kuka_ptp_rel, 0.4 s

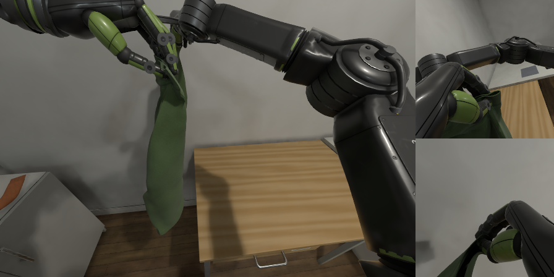R joints 120 10 -92 63 -129 49 -116, 692 37 1398, 68 17 -72, 71 12 70, 0, tips 15 45 122, 23 54 125, 4 54 124, -12 49 122, -28 51 109. L joints 98 40 -44 101 121 -68 9, 364 41 1392, -10 -57 -82, -31 79 -52, 0, tips 16 -47 121, 20 -60 126, 4 -57 124, -12 -53 122, -27 -55 110. Torso joints 467. Base. Head -6 38. Camera 111 -2 1449, 79 -9 -61, -11 -99 1

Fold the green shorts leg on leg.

R: PTP_REL {A1 -1.16, A2 -11.19, A3 -0.92, A4 -8.31, A5 -2.59, A6 0.95, A7 3.59}
L: PTP_REL {A1 -5.97, A2 10.08, A3 5.40, A4 1.74, A5 7.20, A6 -4.59, A7 -7.20}
SET_torso({t1 -0.8})
SET_base({forward 0.1, left -1.4, turn_left 0.00})
